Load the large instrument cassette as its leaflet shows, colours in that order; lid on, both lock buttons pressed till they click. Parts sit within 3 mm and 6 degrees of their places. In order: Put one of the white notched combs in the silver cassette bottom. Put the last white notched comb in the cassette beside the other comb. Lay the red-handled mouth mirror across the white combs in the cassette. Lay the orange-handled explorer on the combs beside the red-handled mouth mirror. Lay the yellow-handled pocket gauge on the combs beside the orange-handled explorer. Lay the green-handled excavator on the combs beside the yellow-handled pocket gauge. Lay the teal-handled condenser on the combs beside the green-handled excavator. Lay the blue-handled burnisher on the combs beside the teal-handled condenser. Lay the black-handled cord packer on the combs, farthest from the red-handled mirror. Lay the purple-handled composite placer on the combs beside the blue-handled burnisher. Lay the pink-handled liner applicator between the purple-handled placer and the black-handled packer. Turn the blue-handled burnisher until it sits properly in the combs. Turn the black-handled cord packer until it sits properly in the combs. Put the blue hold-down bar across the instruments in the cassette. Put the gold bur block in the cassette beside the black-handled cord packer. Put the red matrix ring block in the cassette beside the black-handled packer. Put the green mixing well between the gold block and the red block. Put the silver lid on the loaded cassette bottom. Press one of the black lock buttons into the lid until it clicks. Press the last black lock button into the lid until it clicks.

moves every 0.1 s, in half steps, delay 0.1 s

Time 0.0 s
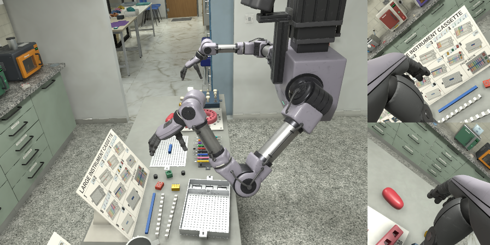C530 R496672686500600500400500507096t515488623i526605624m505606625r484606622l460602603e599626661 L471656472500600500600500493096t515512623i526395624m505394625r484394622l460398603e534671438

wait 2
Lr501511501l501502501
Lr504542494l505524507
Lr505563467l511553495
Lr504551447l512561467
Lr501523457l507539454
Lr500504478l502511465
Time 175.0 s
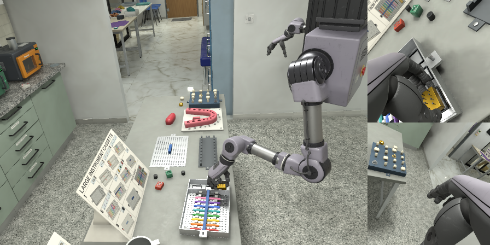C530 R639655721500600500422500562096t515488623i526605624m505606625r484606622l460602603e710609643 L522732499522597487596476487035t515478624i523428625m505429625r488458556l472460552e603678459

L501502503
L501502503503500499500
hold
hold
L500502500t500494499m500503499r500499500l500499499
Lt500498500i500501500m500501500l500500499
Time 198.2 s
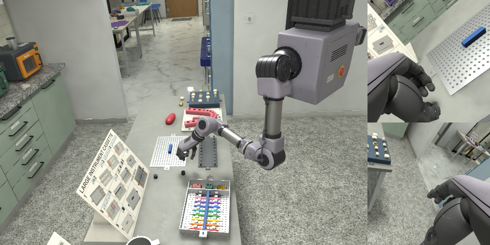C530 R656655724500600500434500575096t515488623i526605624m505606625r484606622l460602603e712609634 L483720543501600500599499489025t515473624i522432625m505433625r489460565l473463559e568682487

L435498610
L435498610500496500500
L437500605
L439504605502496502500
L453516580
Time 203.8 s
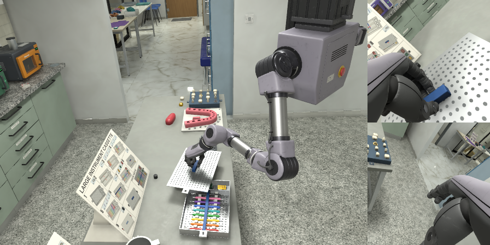C530 R656655724500600500434500575096t515488623i526605624m505606625r484606622l460602603e712610634 L494716521500600500595500467010t515466624i521441625m505441625r488458556l472461551e568667449

hold
hold
B499500501
B490502510
B476506526
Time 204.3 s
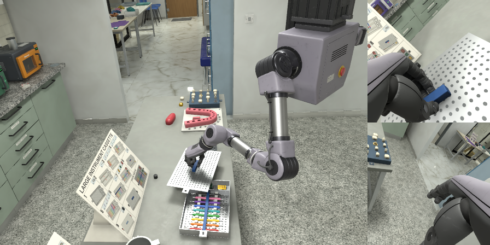C530 R656655724500600500434500575096t515488623i526605624m505606625r484606622l460602603e712610634 L494716521500600500595500468010t515466624i521441625m505441625r488458556l472461551e569667449

B461510543
B454512551
B454512550
B465509538
B482505520
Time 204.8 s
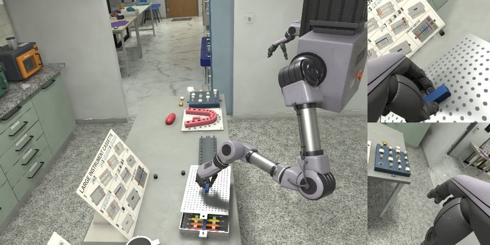C530 R636656708500600500423501564096t515488623i526605624m505606625r484606622l460602603e705610630 L507717483500600500598500483010t515466624i521441625m505441625r488458556l472461551e589667426

hold
hold
hold
hold
hold
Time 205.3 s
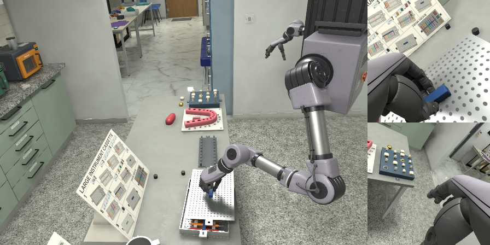C530 R633655707500600500422500562096t515488623i526605624m505606625r484606622l460602603e704609629 L509716479500600500599500485010t515466624i521441625m505441625r488458556l472461551e595667421

L510496489
L521498475t504470487i499516494m500516491r500499500l500499499
L533500462
L536502459
L530510466
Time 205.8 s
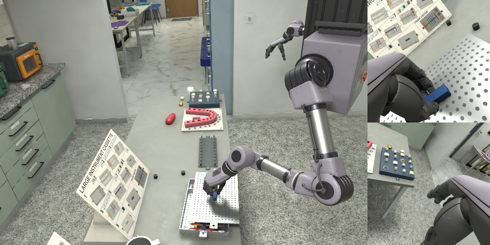C530 R633655707500600500422500562096t515488623i526605624m505606625r484606622l460602603e704610629 L514717473500600500599500485010t515466624i521441626m505441625r488457556l472460551e597662415

L518516476
L507512490
hold
L500498500
hold
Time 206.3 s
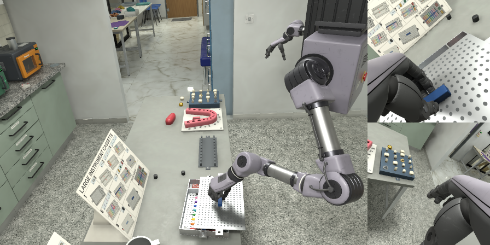C530 R633655707500600500422500562096t515488623i526605624m505606625r484606622l460602603e704610629 L517719469500600500599500485010t515466624i521441626m505442625r488457556l472460550e599656409

L497498501
L482498505502500501500
L467498510
L456498513501502503500
L453500514
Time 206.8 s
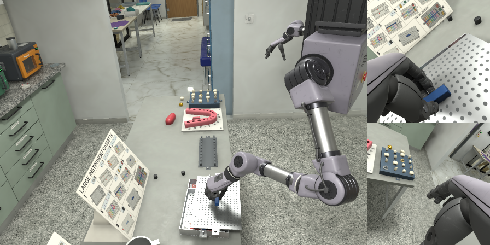C530 R633655707500600500422500562096t515488623i526605624m505606625r484606622l460602603e704610629 L513720471500600501599501485010t515466624i521441626m505442625r488457556l472460550e596657409

L454500512501504503500
L458500512
L475500507
hold
hold
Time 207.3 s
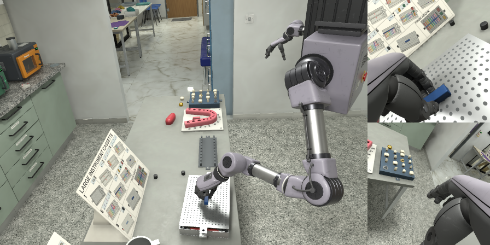C530 R633655707500600500422500562096t515488623i526605624m505606625r484606622l460602603e704610629 L503720473498600501598502482010t515466624i521441626m505442625r488457556l472460550e588661413

hold
hold
hold
L499496502
hold
hold
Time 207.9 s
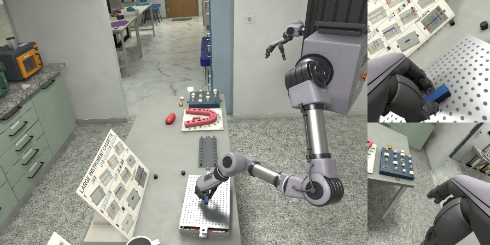C530 R633655707500600500422500562096t515488623i526605624m505606625r484606622l460602603e704610629 L504720473498600501598502483010t515466624i521441626m505442625r488457556l472460550e588661413

hold
L498508499
L498518499
L500522500
L500520500
L500512500
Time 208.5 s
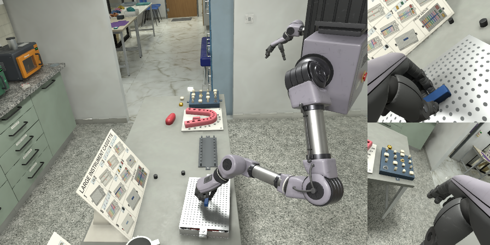C530 R633655707500600500422500562096t515488623i526605624m505606625r484606622l460602603e704610629 L503724473498600501598502483010t515466624i521441626m505442625r488457556l472460550e590663415

L500504500
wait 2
Lt502484495i499508497m500509496
Lt500501500i500501500m500501500
Li500499500m500499500
L500498500
L500486500t500500499i500499500m500499500
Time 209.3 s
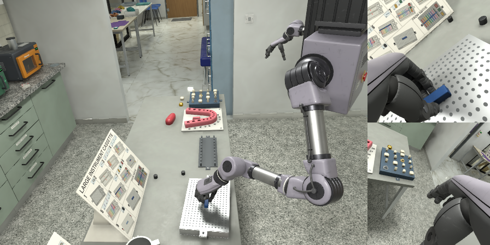C530 R633655707500600500422500562096t515488623i526605624m505606625r484606622l460602603e704610629 L503725474498600501598502483013t515469624i522440626m505441626r488457556l472460550e590664416

L499472504i500499500m500499500
L489464522t500504500i501495500m500495500
L478464550499500502500t500502500i500497499m500497499r500501503l500501503
L464478585499498502500t500505501i501495500m500495500r500501505l501502505
L454492609499498502500i500495500m500495500r500501505l501502506
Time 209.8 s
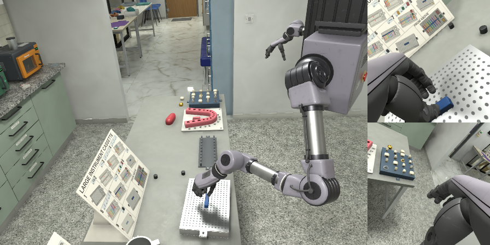C530 R633655707500600500422500562096t515488623i526605624m505606625r484606622l460602603e704610629 L501719478498600501598503483020t515471624i522436626m505436625r488457557l472460551e588666419

L450498623r500501505l500501505
L447498624499498502500t500502500r500501505l500501504
L447500626499498504500t500501500r500501504
L447502624
L451506621501498504500l500500501
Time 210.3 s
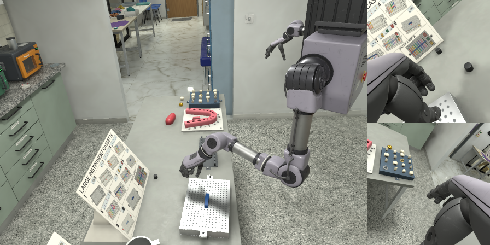C530 R633655707500600500422500562096t515488623i526605624m505606625r484606622l460602603e704609629 L488718508496600501599504484028t515475624i522431626m505431625r489459565l473463559e583682463

L455512607
L471534570
L485546533
L499538504
hold
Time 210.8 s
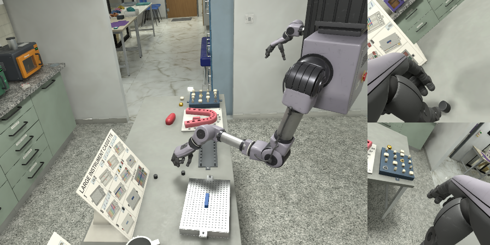C530 R633655707500600500422500562096t515488623i526605624m505606625r484606622l460602603e704609629 L478723531495600501599506485029t515475624i522431626m505431625r489460566l473463560e575681486

hold
hold
hold
hold
L500522500
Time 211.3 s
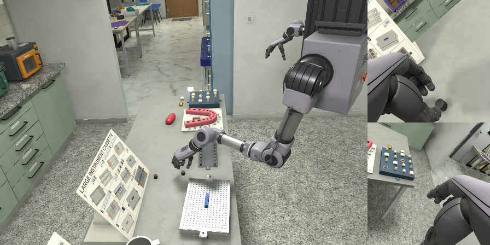C530 R633655707500600500422500562096t515488623i526605624m505606625r484606622l460602603e704610629 L479726531494600501599506485029t515475624i522431626m505431625r489460566l473463560e576681486

L499540502
L499542502
L499530502
L500516500
hold
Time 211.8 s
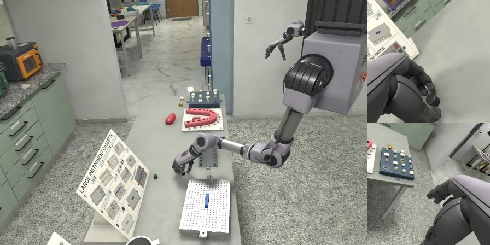C530 R633655707500600500422500562096t515488623i526605624m505606625r484606622l460602603e704610629 L479733532494600501599506485029t515475624i522431626m505431625r489460566l473463560e575681486

hold
Lt500498500i500503500m500502500
Lt500494500i499506500m500505500
hold
Lt500495500i499506500m500505500
Lt500496500i499506500m500505500
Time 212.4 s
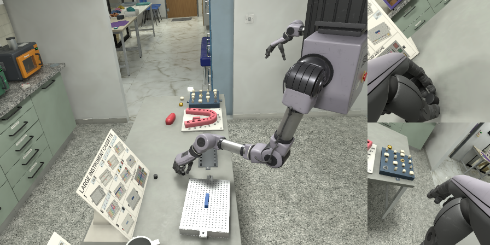C530 R633655707500600500422500562096t515488623i526605624m505606625r484606622l460602603e704610629 L479734532494600501599506485019t515470624i522437626m505436625r489460566l473463560e575681486

Lt500496500i499506500m500505500
Lt500500499i500502500m500503500
Lt501487496i499507497m500505497r500500499l500500499
Lt503475491i499512495m500510495r500500497l500500497
Lt504467486i499516493m500514493
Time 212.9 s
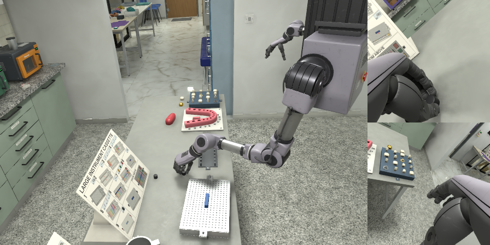C530 R633655707500600500422500562096t515488623i526605624m505606625r484606622l460602603e704610629 L479734532494600501599506485013t515468624i521441625m505440625r489460565l473463559e575681486

Lr500500497
Lt504469486i499516494m500515493r500500497l500500498
Ll500500498
Lr500500497l500500498
Li499517493r500499497l500500498
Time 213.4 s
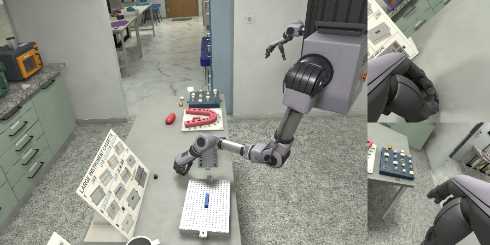C530 R633655707500600500422500562096t515488623i526605624m505606625r484606622l460602603e704609629 L479734532494600501599506485010t515466624i521442626m505439625r489459560l473463555e575681486

L500498500
L500486500m500516492r500499498l500499498
L500468500
L501438498r500499498l500499498
L502420488500498500500
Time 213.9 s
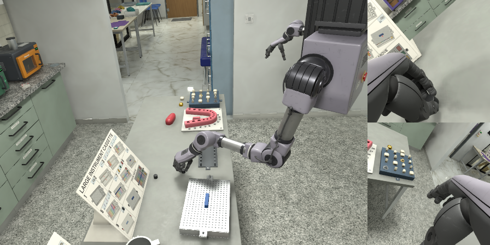C530 R633655707500600500422500562096t515488623i526605624m505606625r484606622l460602603e704610629 L479729532494600501599506485010t515466624i521442626m505439625r488458557l473462553e575681486

L510434449500488500500
L520462406498478499500l500499499
L527484376498472499500
L528494368500470500500
L528500368500470500500
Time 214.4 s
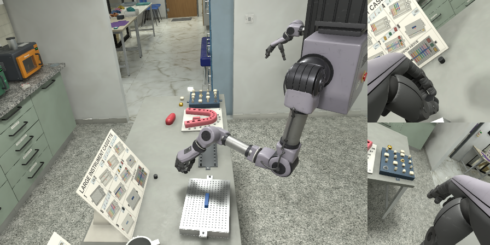C530 R633655707500600500422500562096t515488623i526605624m505606625r484606622l460602603e704609629 L483717512494600500600506501010t515466624i521442626m505439625r488458556l472461551e579682474

L528502368498470499500
L528502368498470499500
L528502368500470500500
L527502372500472500500
L527502370498472499500
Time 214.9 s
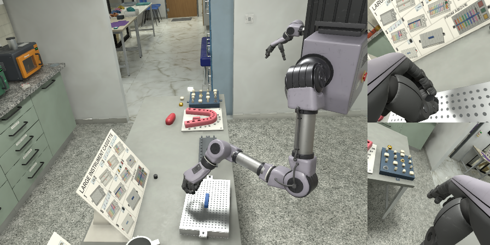C530 R633655707500600500422500562096t515488623i526605624m505606625r484606622l460602603e704610629 L490717477494600499596506527010t515466624i521442626m505439625r488457556l472461551e584678441

L527500372498472499500
L526500374500470500500
L527500372500470500500
L524500380500472500500
L519500401500478500500
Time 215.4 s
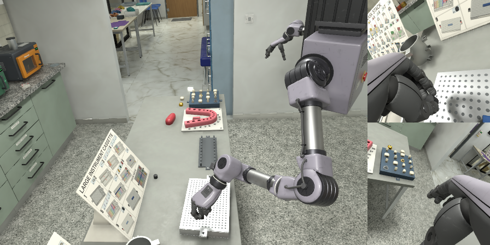C530 R633655707500600500422500562096t515488623i526605624m505606625r484606622l460602603e704610629 L497717444494600497586507551010t515466624i521442626m505439625r488457556l472461551e578651404

L515500427500484500500
L508500463501490498500
hold
hold
hold
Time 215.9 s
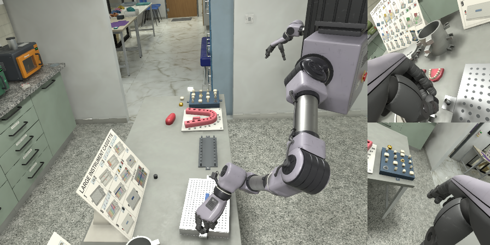C530 R633655707500600500422500562096t515488623i526605624m505606625r484606622l460602603e704610629 L500717431495600497580506560010t515466624i521442626m505439625r488457556l472461551e563625392

L491506508498500499500
L484514518
L487520521
L489518513
L494520504
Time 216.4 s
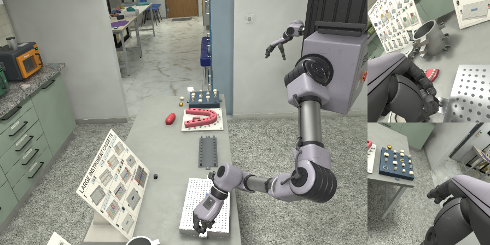C530 R633655707500600500422500562096t515488623i526605624m505606625r484606622l460602603e704609629 L497720434496600496580506560010t515466624i521442626m505439625r488457556l472461551e571638396

L499520504
L500512500
L500504500
hold
hold
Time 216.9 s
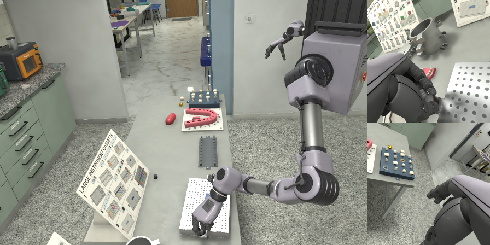C530 R633655707500600500422500562096t515488623i526605624m505606625r484606622l460602603e704609629 L497723435495600496580506559010t515466624i521442626m505439625r488457556l472461551e576645400

L500506500
L500514500
L502518501
L502518501
L502516501
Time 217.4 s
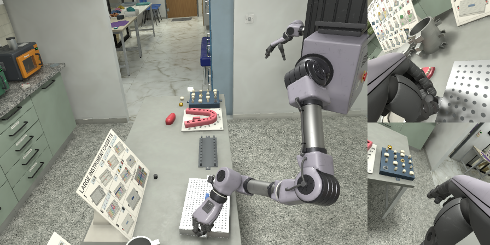C530 R633655707500600500422500562096t515488623i526605624m505606625r484606622l460602603e704609629 L497725435495600496580507559010t515466624i521442625m505439625r488457556l472461551e577648401

hold
Lt504472488i499512495m500517492l500499500
L503510499
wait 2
L503504499
L503500499
L503496499
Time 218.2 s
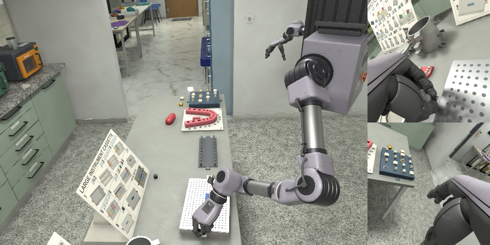C530 R633655707500600500422500562096t515488623i526605624m505606625r484606622l460602603e704610629 L497726435495600496580506559008t515465623i521445625m505439625r488457556l472460551e578648402

L503492499
L501492498
hold
hold
L498496499t501485495i500506498m500509496
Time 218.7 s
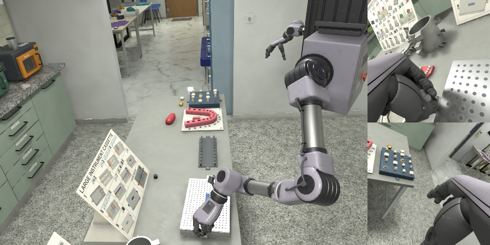C530 R633655707500600500422500562096t515488623i526605624m505606625r484606622l460602603e704609629 L497725435495600496580506560009t515465624i521444625m505439625r488457556l472460551e577647401

Lt500499500i500499500m500501500
L498498499t500501500m500499500
L498500499
L500502500t501499499i500500499m500499499
L500500500t501499499i500499500
L500488500t501503499i501494500m500495500
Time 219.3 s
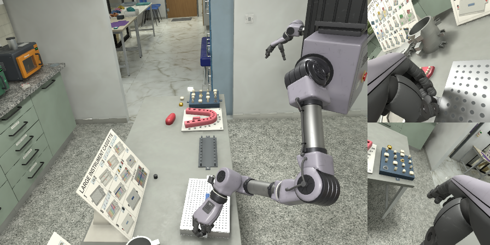C530 R633655707500600500422500562096t515488623i526605624m505606625r484606622l460602603e704609629 L497725435495600496580506559014t515468624i521442625m505437625r488457556l472460551e577648401

L499476504t500508500i501488500m500492500r500502505l500501504
L491464514500506500500i501490500m500494500r500501505l501503505
L481464534500514500500t500504501i501494501m500498500r500500506l501502506
L463474564500526500500i500499501m500501500r500501506l500501504
L450492591500536500500l500500503
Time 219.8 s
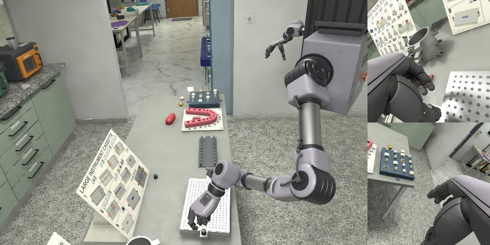C530 R633655707500600500422500562096t515488623i526605624m505606625r484606622l460602603e704610629 L494718439495600496584507554030t515475624i522431625m505430625r488458562l473462556e572642399

L441500605500542500500m500501500r500501503l500500502
L438500608500544500500
L438500606500544500500r500500501l500500501
L440500607500544500500
L438500608502544501500
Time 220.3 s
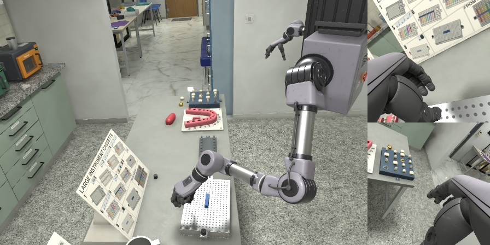C530 R633655707500600500422500562096t515488623i526605624m505606625r484606622l460602603e704609629 L479718466494600498598506519029t515475625i522431626m505431625r489460566l473462559e572664419

L437500610502544501500
L439500604500542500500
L438500608500544500500
L438500606501544503500
L439500604501544503500
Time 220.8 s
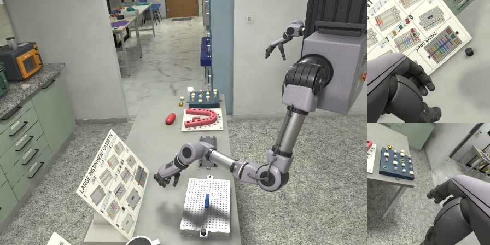C530 R633655707500600500422500562096t515488623i526605624m505606625r484606622l460602603e704610629 L462718495494600501598506479029t515475625i522431626m505431625r489460566l473462559e561675446

L438500606500544500500
L438500608500544500500
L442508601500540500500
L451520587500536500500
L468534555502524501500
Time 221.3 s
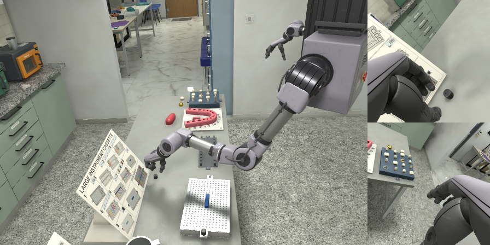C530 R633655707500600500422500562096t515488623i526605624m505606625r484606622l460602603e704610629 L447719522495600503583506444029t515475625i522431626m505431625r489460566l473462559e544671472

L486546525
L499536502
hold
L501502498499500502500
hold
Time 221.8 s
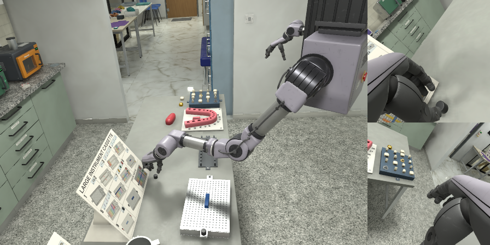C530 R633655707500600500422500562096t515488623i526605624m505606625r484606622l460602603e704609629 L443725528495600504578506438029t515475625i522431626m505431625r489460566l473462559e538667481

L501504498
L501514496
L501526496
L503530499
L503528499
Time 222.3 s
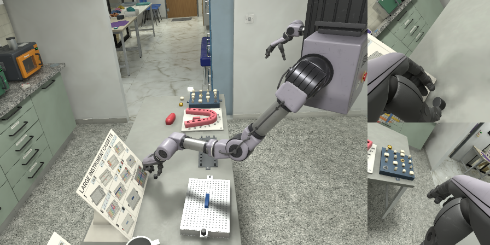C530 R633655707500600500422500562096t515488623i526605624m505606625r484606622l460602603e704610629 L444729527495600504578507438029t515475625i522431626m505431625r489460566l473462559e539667482

L501524498
L500518500
L499508502
hold
hold
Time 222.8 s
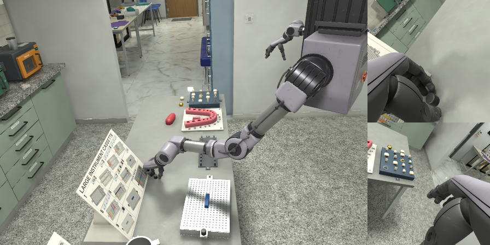C530 R633655707500600500422500562096t515488623i526605624m505606625r484606622l460602603e704609629 L444734527495600504578507438029t515475625i522431626m505431625r489460566l473462559e538666483

Lt500498500i500503500m500502500
Lt500495500i499506500m500505500
Li499506500m500505500
Lt500495500i499506500m500505500
Lt500496500i499506500m500505500
Lt499495500i499506500m500505500
Lt499500500i500502500m500505500
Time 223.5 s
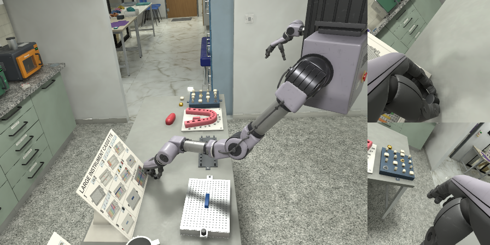C530 R633655707500600500422500562096t515488623i526605624m505606625r484606622l460602603e704609629 L444734527495600504578507438016t515469625i522439626m505438625r489460566l473462559e538666483

Lt500492498i500505498m500503499
Lt502480493i499510496m500508496r500500497l500500498
Lt504470487i499514494m500511493
Lt504471488m500512493r500500497l500500497
Lt504472488i499515494m500514493r500500497
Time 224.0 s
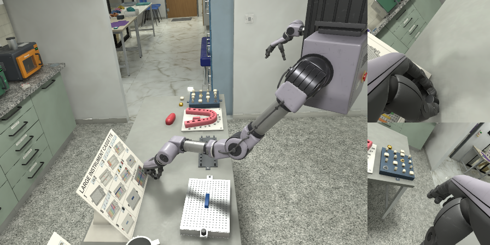C530 R633655707500600500422500562096t515488623i526605624m505606625r484606622l460602603e704610629 L444734527495600504578507438011t515467624i521442625m505440625r489460564l473462558e538666483

Li499516494m500515493r500500497l500500498
Lt504472488r500500497l500500498
Lt504471488i499517494m500516493r500500497l500500498
L500498500t504470487i499517493l500500498
L500488500m500516492r500499497l500499498
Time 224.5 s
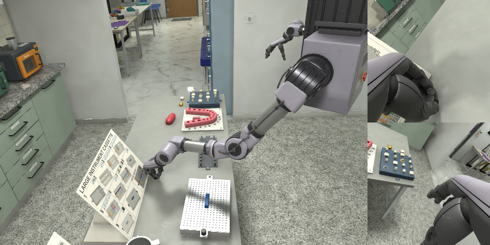C530 R633655707500600500422500562096t515488623i526605624m505606625r484606622l460602603e704609629 L444734527495600504578507438011t515466624i521442626m505440625r489460560l473462555e538666483

L500472500t505469486l500499498
L498448499
L505434497m500516492r500499499l500499498
L535434490498504499500
L571448483499510497500
